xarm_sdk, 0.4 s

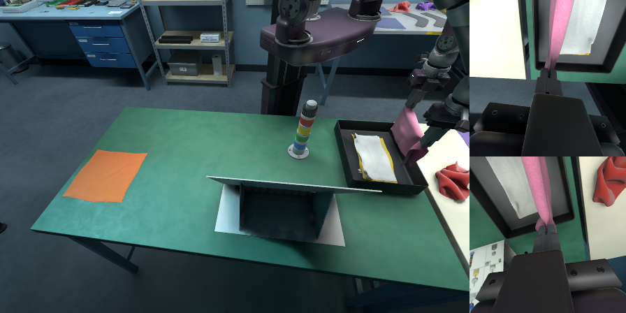R 546 -26 1007, 0 0 -100, 74 67 0, 2. L 408 125 1004, 1 0 -100, -74 -67 -1, 2. Base. Camera 639 -771 1503, -57 31 -76, 52 85 -4
right.set_servo_cartesian([546.2, -25.8, 1007.0, -179.9, 0.0, 132.2])
right.set_gripper_position(21)
left.set_servo_cartesian([407.7, 125.0, 1004.5, -179.3, -0.4, -47.6])
left.set_gripper_position(21)
base.move(0.0, 0.0, 0.0)

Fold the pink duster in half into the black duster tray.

right.set_servo_cartesian([558.0, -8.4, 978.9, -180.4, 0.4, 139.1])
right.set_gripper_position(12)
left.set_servo_cartesian([403.9, 125.4, 977.7, -179.8, -0.1, -41.2])
left.set_gripper_position(16)
base.move(0.1, 0.2, 0.0)
